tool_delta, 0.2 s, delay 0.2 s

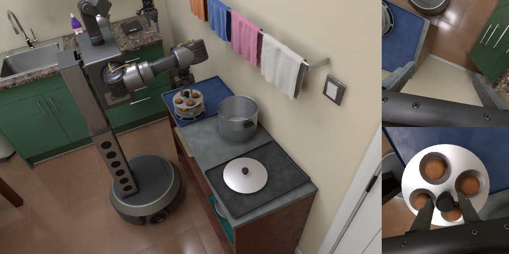R -151 1027 1362, 0 100 0, 97 0 23, 46. L -337 764 1741, 0 100 0, -53 0 85, 110. Base. Camera 1184, -9 69 72, 99 12 0

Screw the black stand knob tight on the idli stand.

R500500500500500500454 L500500500 B500500500
